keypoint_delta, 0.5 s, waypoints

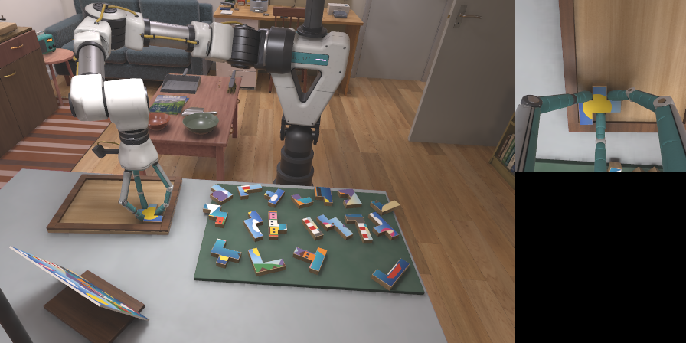R -241 586 648, 0 100 0, 48 0 88, 28, tips 0 -20 199, 17 9 199, -19 11 200. Base. Camera 615, 2 58 82, 100 -4 0

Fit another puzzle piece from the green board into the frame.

R500490500495500490505500510t500494501i505504501m496502500 B500501500
